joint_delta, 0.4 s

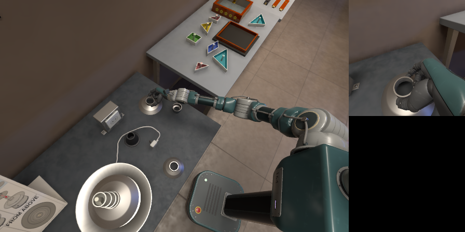R joints 21 35 -22 67 23 -25 80, 677 -327 42, 54 48 -69, 66 -75 0, 34, tips 15 12 124, 15 78 126, 6 44 74, -10 40 66, -21 39 60. Torso joints 717. Base. Camera 418 161 898, 9 -46 -88, -93 -35 8

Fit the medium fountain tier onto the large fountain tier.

R495508507526499480505483t501521497i502481497m501500495r500500495l501501495 B500500500
